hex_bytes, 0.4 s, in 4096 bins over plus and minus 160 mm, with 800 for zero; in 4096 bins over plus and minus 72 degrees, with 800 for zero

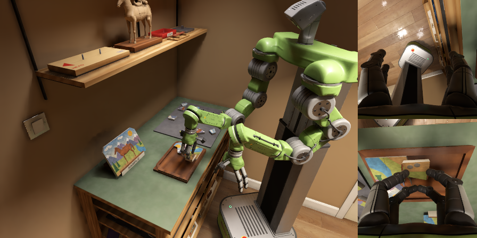R 60 800 949, -5 100 3, -46 0 -89, 34, tips 18 -24 147, 18 26 147, -18 6 141, -18 -6 141. L 248 772 737, 0 100 0, -64 0 77, 126, tips 18 74 147, 18 -74 147, -18 -74 147, -18 74 147. Base. Camera 1680, 1 52 85, 100 -1 0

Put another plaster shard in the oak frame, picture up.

83081C84B8007FE80CD9B800800800800800800800800800800800800800800800800800800000800800800800800800800800800800800800800800800
